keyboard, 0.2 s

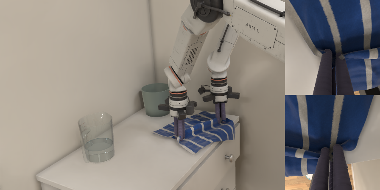R 266 570 1257, 2 100 1, -1 -1 100, 10. L 89 570 1140, -2 100 0, 83 2 55, 9. Camera 1383, -3 32 95, 100 10 0

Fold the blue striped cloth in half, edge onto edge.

R> x1 L> x1
